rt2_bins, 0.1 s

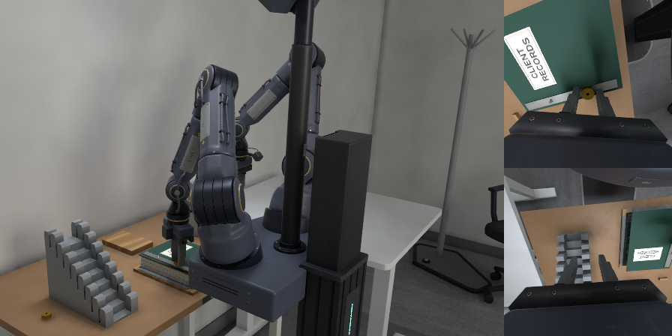R 307 -201 211, 0 0 -100, -2 100 0, 40. L 292 96 80, 0 0 -100, -94 35 0, 32. Base. Camera -647 1079 746, 55 -79 -27, -81 -58 4

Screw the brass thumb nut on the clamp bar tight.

0 128 128 128 128 128 128 163 128 128 128 130 128 131 255 128 128 128
